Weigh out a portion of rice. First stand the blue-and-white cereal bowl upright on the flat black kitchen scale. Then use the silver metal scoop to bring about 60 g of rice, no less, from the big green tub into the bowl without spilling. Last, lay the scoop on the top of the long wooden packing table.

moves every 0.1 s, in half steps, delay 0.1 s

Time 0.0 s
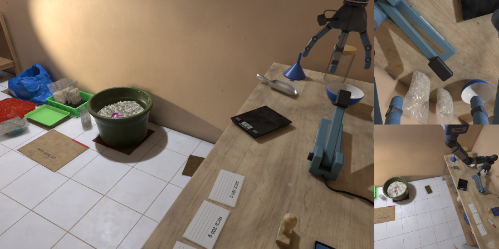C535 R612577451500600500546500589150t500414647i586500647m500586647r414500647e560526492

hold
R505500507498496500500t500504500i496500500m500496500r504500500
R515502518498490498500t500507500i493500500m500493500r507500500
R531506537495480493500t500510500i491500500m500491500r509500500
R547508555492468490500t500510500i490500500m500490500r510500500
R559510576490458488500t500509500i490500500m500490500r510500500
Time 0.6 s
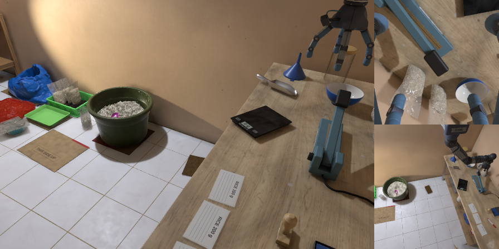C535 R618578458504600497533502594134t500425647i575500647m500575647r425500647e561529497

R565510588489452485500t500506500i489500500m500489500r511500500
R565512596487450483500t500505500i489500500m500489500r511500500
R562512599487450483500t500505500i489500500m500489500r511500500
R557512605488450481500t500506500i489500500m500489500r511500500
R552512608488448481500t500507500i489500500m500489500r511500500
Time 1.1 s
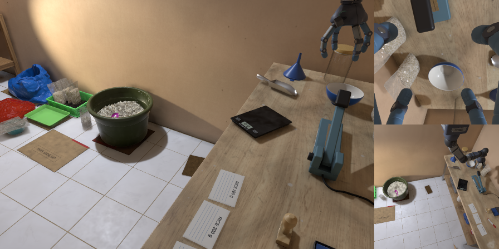C535 R636581483522597491488512599108t500435647i559500647m500559647r441500647e561535512

R544512608489450483500t500508500i489500500m500489500r511500500
R539510603489454483500t500509500i489500500m500489500r511500500
R530510597489460483500t500509500i488500500m500488500r512500500
R524508587491464486500t500509500i488500500m500488500r512500500
R520506576492470488500t500509500i488500500m500488500r512500500
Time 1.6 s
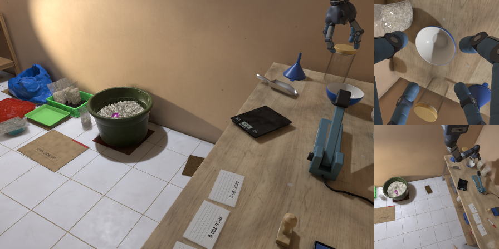C535 R646584509539592494452526584078t500448647i542500647m500542647r458500647e557539523

R517506565494476490500t500509499i488500499m500488499r512500499
R510506549495482493500t500510499i494500499m500494499r506500499
R507504532497488495500t500511500i495500500m500495500r505500500
R504502517498492498500t500511500i498500500m500498500r502500500
Rt500502500i495500499m500495499r505500499
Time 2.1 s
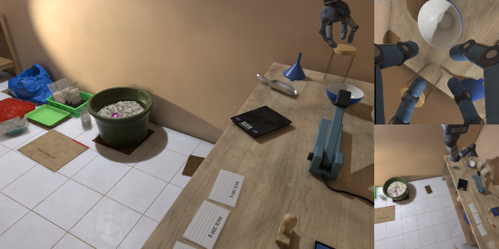C535 R649585521545589497442532575051t500464647i531500647m500531647r469500647e555541527

Rt500509497i484500494m500484494r516500494
Rt500502500i501500500m500501500r500500501
Rt500502500i499500500m500499500r501500500
R500504500t500500502i508500503m500508503r492500503
R500514500t500501501r495500501e498516502
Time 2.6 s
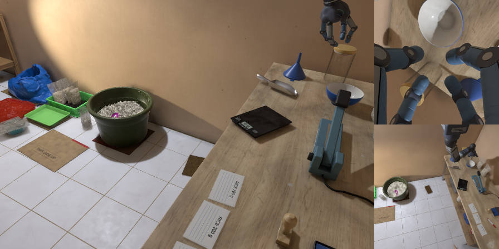C535 R649585521545589497441532575042t500469646i527500645m500527645r474500646e555541527

R498530500e498532502
R498542502e498542502
R500550500e498544502
R500554500e498544502
R500548500e498544502
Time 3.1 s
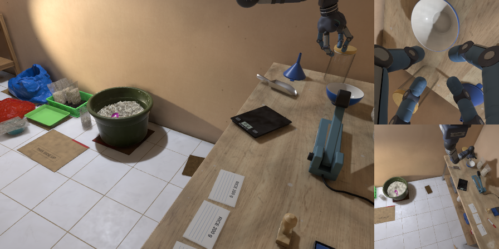C535 R649595521545589497441532575045t500470647i530500647m500530647r470500647e555548527

R502540500e500544502
R500540500e500544500
R500540500e498544500
R500544500e498544500
R500544500e500544502
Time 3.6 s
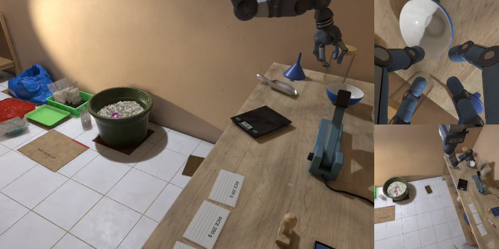C535 R649608521545589497441532575045t500470647i530500647m500530647r470500647e555563527

R500542500e500544502
R500536500e500544500
R500526500e502538500
R500514498e500522500
R500504500
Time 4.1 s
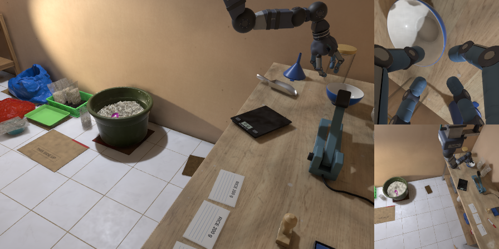C535 R649617521545589497441532575045t500470647i530500647m500530647r470500647e555573527

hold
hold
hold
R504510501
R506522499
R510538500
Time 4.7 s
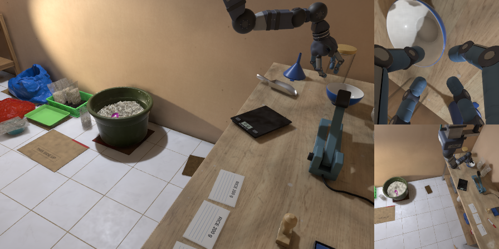C535 R649618521545589497441532575045t500470647i530500647m500530647r470500647e555572527

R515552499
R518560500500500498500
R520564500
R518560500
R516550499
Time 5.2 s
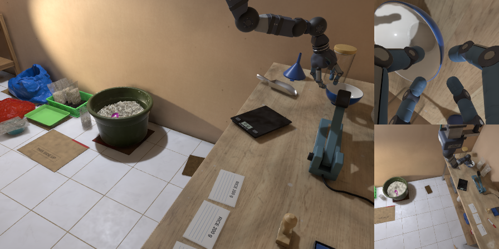C535 R654633521545589497441532575045t500470647i530500647m500530647r469500647e560570527

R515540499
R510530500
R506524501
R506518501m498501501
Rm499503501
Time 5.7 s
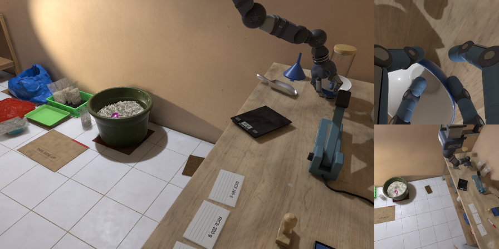C535 R657641521546589497442532575042t500469647i530500647m500527645r469500647e565566527

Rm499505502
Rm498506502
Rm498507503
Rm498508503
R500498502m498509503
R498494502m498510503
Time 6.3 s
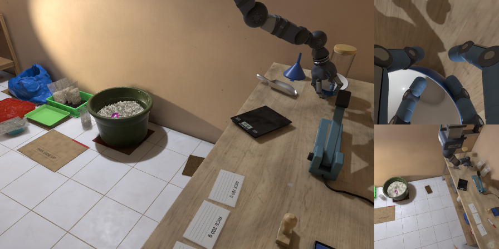C535 R657642521546589497442532575041t500469647i530500647m500527645r469500647e565566527

R497488503m498510503
R495482503
R496478501m500507502
R494474501m501501500
R495468503m502496499
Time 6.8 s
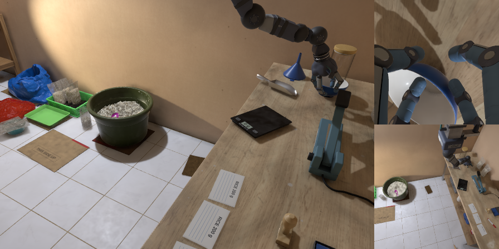C535 R656636521546589497442532575051t500469647i530500647m499536648r469500647e562568527

R492466510498498500500m501495499
R486464519498496500500m501496499
R481464531500494500500
R474474545500490500500
R467482556500488500500
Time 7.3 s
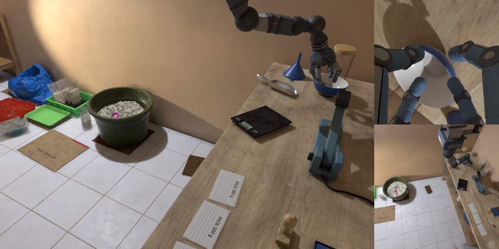C535 R652627528546589499438533571046t500469647i530500647m500531647r469500647e556572530

R464490562500486502500
R469496559500488502500
R476498544502490500500
R484500527502494500500
R494500511
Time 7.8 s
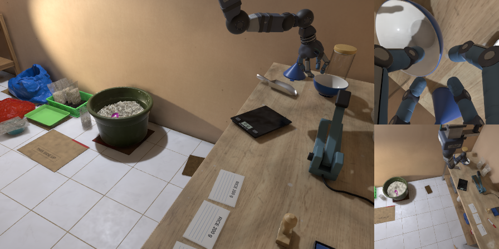C535 R645626541545589503432532565046t500469647i530500647m500531647r469500647e550575533

hold
R500500500
hold
hold
R504508499
R509518498
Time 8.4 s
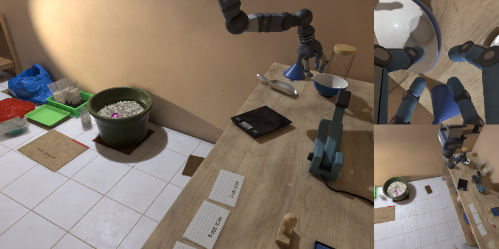C535 R645627541545589504431532565046t500469647i530500647m500531647r469500647e550575533

R513530497
R517540496
R521544496
R519544498
R515538499
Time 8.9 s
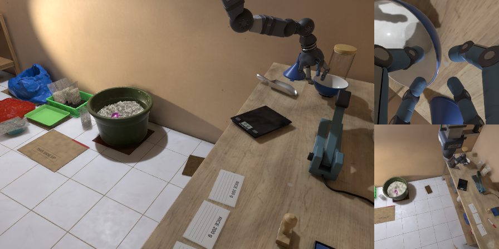C535 R649637541545589504431532565046t500469647i530500647m500531647r469500647e555573533

R510530500
R508520502
R504512501
hold
hold
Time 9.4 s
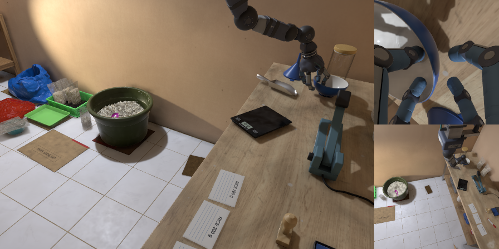C535 R651642541545589504431532565046t500469647i530500647m500531647r469500647e558571533

R500500500
hold
Rt500502500i498500500m500497500r502500500
Rt500506500i495500500m500494500r505500500
Ri495500500r505500500
Rt500506500i495500500m500494500r505500500
Rt500506500i495500500m500494500r505500500
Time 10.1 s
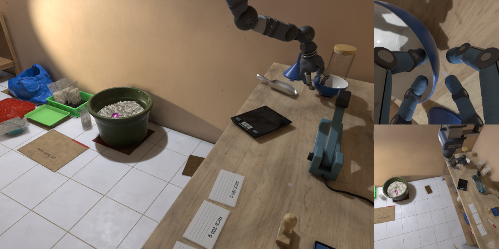C535 R651642541545589504431532565034t500476647i525500647m500526647r474500647e558571533

Rt500506500i495500500m500494500r505500500
Rt500506500i495500500m500494500r506500500
Rt500506500i495500500m500494500r506500500
Rt500506500i494500500m500494500r506500500
Rt500506500i494500500m500499499r506500500
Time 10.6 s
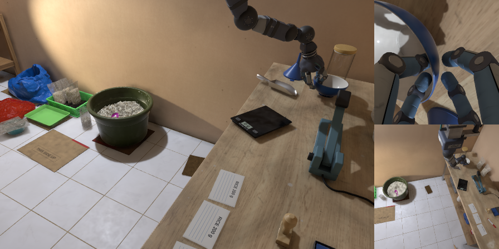C535 R651642541545589504431532565019t500484647i520500647m500519648r481500647e558571533

Rt500501500i499500500r506500500
Rt500500499i500500499r506500500
Rt500507497i491499496m500492497r506500497
Rt500516492i477499488m500479490r518500489
Rt500523486i466499479m499469480r528501479
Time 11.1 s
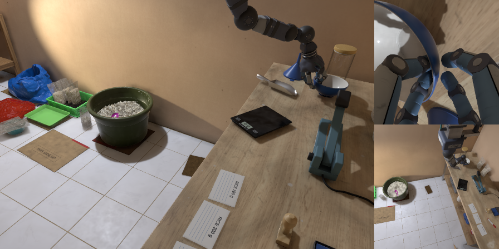C535 R651642541545589504431532565014t500487647i518501647m501517646r487499647e558571533

Rt500524484i465498476m498468478r530503478
Rt500522486i473494483m496478487r524505483
Rt500516490i484492491m498486492r517507489
R502498500t500512493i490490495m498491496r512507493
Rt500508496i495490498m497497499r506508497
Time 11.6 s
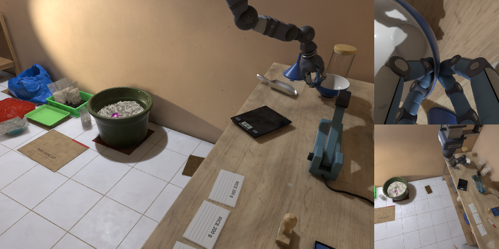C535 R651642541545589504431532565006t500490646i511505644m502511644r490497645e558571533

Rt500506497i497491499m497500500r503508498
hold
R500492500t500507496i495491498m496497499r506508496e498492502
R500478500t500508495i494490498m495495498r508507496e498476502
R500460500t500509495i493490497m495493497r509507495e498464502
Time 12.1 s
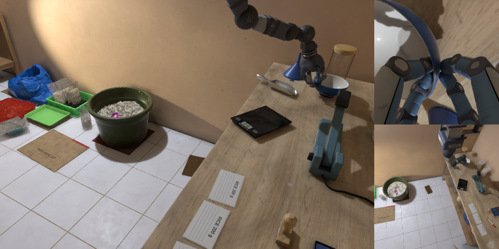C535 R651641541545589504431532565008t500489647i512504645m502514645r489499645e558570533

R502448500t500510494i491489496m495492496r510507494e496460501
R502446500t500511494m494491496r512508493e494460501
R500448500t500512493i489488495m494489495r513508492e494462501
R500456500t500513492i488487494m494488494r514508491e496462501
R500460500t500514492i487487493m493487493r515509491e498462500
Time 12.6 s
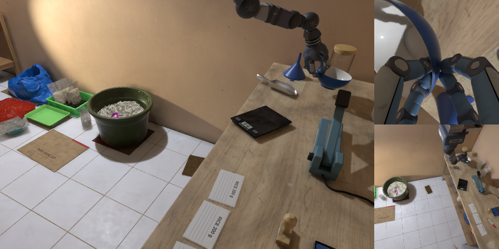C535 R651627541545589504431532565008t500489646i512504645m502513645r489498645e557558533

R502460500t500514491i486486492m493486493r516509490e498462502
R500460500t500515491i485486492m493485492r517509489e496462501
R500466500t500516490i484485491m493484491r518509488e498460500
R500478500i482485490m493483490r519509488e500468500
Rt500517489i481485489m492482489r520510487
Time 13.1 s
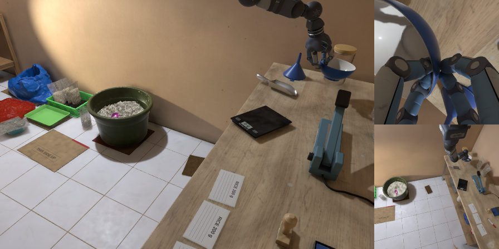C535 R651618541545589504431532565007t500490646i512504645m502513645r489498645e558549533

Rt500518488i480484488m492481488r521510485
R502498500499500496500t500519488i479484487m492480488r522510485
Rt500520487i478483486m492479487r523510484
R500498500500500498500t500520486m492478486r524511483
R493498494t500521486i477482485m492477485r525511482
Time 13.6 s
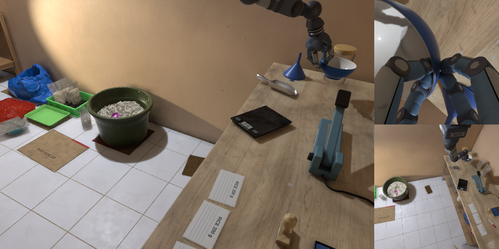C535 R651618541545589503431533565007t500490646i512504645m502513645r490498645e557547533

R482498488500502498500t501522485i476482484m492476484r526511481
R463498480500506498500t501522484i475481482m492475483r526511479
R442498467500508498500t501523484i474481482m492474483r527511479
R421500456500510498500t501524483i473481480m491473481r528511478
R408500451500510498500
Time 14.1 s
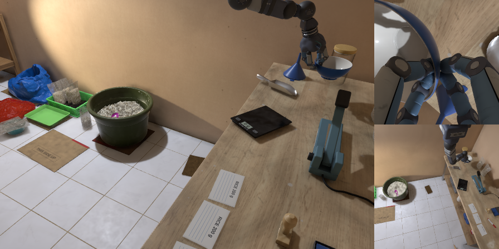C535 R639618534546589501435532569006t500491645i512504645m502513645r491499644e544554531

R406498451500512498500
R407498447500514498500t501523484i472481480m491472480r528511478
R407500447500516498500
R407502447500518500500
R407506447498520500500
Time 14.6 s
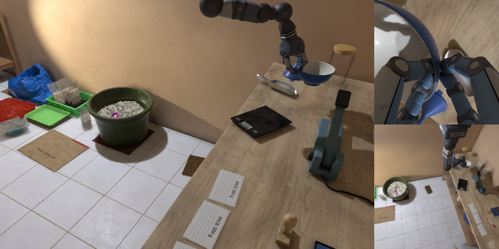C535 R613618520545589496445532577006t500491645i512504645m502513645r491499644e518559529

R410508444498522498500
R408512443500524498500
R412514442500524498500t501523484m490472480r528512478
R414516444498526500500
R420518446498528500500
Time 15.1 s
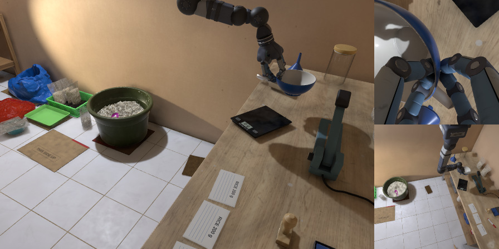C535 R591622506544589487461532586006t500491645i512504645m502513645r491499644e501559533

R425520449498530498500
R431522450498530498500t501523483m489471479r527513478
R440524456498528500500t501523483
R450524465500524500500t501523483
R463526473500518500500t501522484
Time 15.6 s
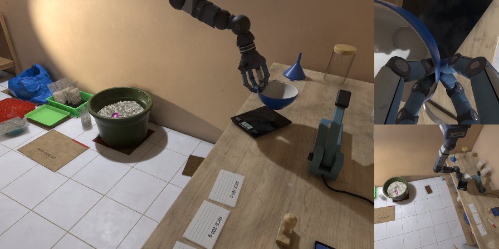C535 R572628493539589476485532594006t500491645i512504645m502513645r491499644e493556542

R475526482498512500500t501522484m488471479
R486524487t501522484
R492524492498504498500t501522484r527514479
R495518495498504498500t501522484
R495512497t502522484
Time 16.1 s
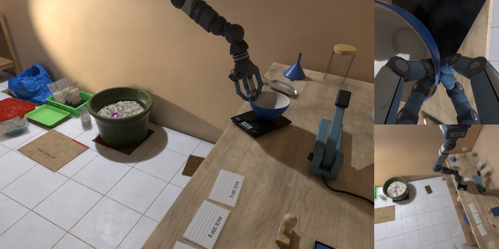C535 R567635489537589473493532595006t500491645i512504645m502513645r491500644e494556545

R497506497500502502500t501512493i483492490m496483490r516507490
Rt500499500i499500500m500499500r501500500
Ri501500500m500501500r499500500
R500500502
Rt500500499i501499500m499501500r500501499
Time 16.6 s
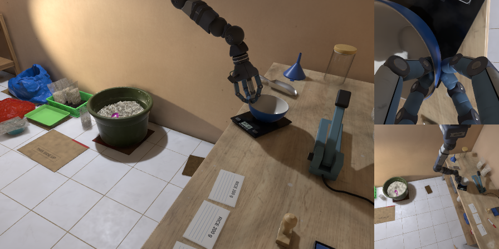C535 R566636489536589472494532595010t500489646i514505645m503515646r489498645e495556544

Rm499501500r499501499
Rt500496499i505498500m499505500r495501499
Rt500489500i511497501m498511501r489502501
Rt500483500i517495501m497515501r483502502
Rt500484501i516497501m498514501r483501502
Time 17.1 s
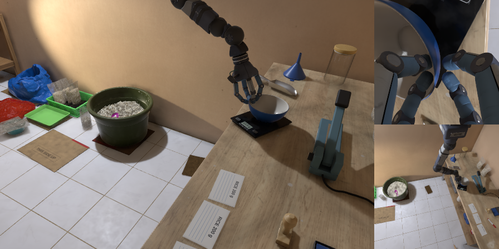C535 R566637489536589472494532595025t500481645i521502646m502521646r482500645e494556544

Rt500491501i508499501m499508500r490500501
Rt500497501i502500501m500503501
Rm500499500
Ri499500500m500499500
hold
